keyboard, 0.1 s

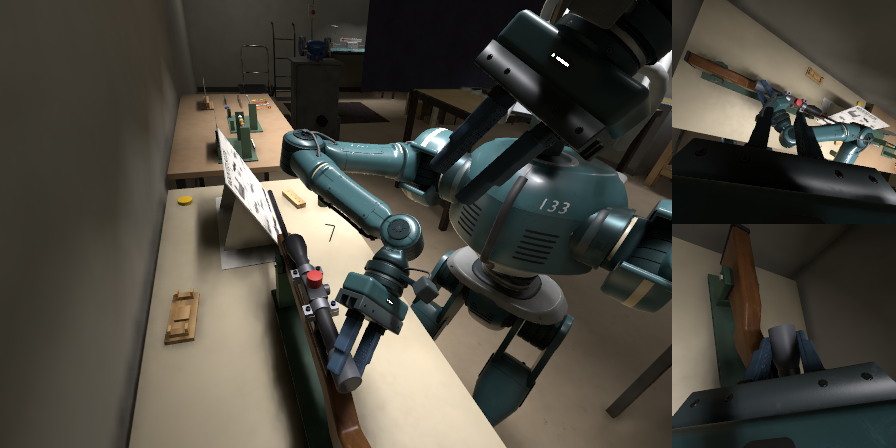R 42 414 268, -40 58 -71, -64 -73 -23, 35. L 120 120 273, -51 86 9, -45 -35 82, 30. Base. Camera 629, 4 55 83, 100 -7 0

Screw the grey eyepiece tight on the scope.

R> d1 k1 j2 x35
